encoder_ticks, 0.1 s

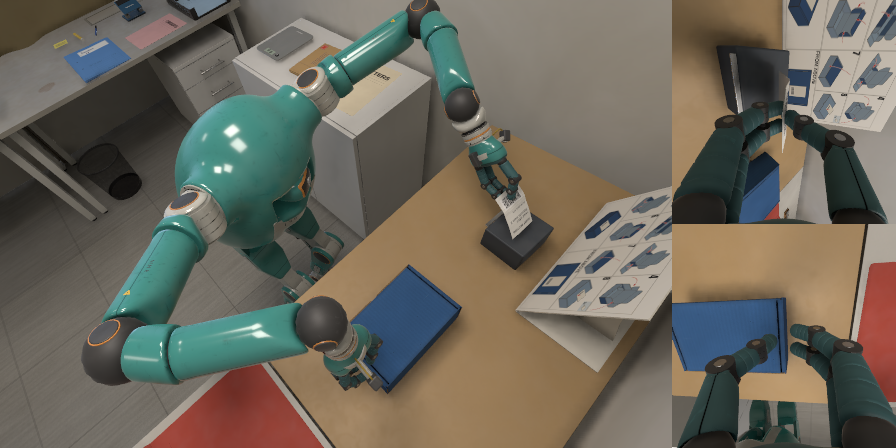R joints 135 87 -96 104 -74 80 -32, 536 -286 967, 17 5 -98, -24 -97 -9, 14, tips 0 -16 146, 12 15 146, -12 14 147. L joints 130 86 -97 114 -109 45 51, 630 213 970, 68 -23 -70, 66 -21 72, 0, tips 0 7 145, 12 -6 145, -12 -5 146. Torso joints 372. Base. Camera 654 -380 1678, -40 39 -83, 83 54 -14
3588,3037,955,3230,1205,2960,1686,14,0,-16,146,12,15,146,-12,14,147,3523,3026,939,3348,810,2560,2633,0,0,7,145,12,-6,145,-12,-5,146,372,0,0,2048

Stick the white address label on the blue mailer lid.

3584,3036,953,3229,1205,2956,1685,14,0,-16,146,12,15,147,-12,14,147,3541,2971,961,3379,770,2623,2731,0,0,-6,138,12,3,141,-12,5,141,373,0,0,2048
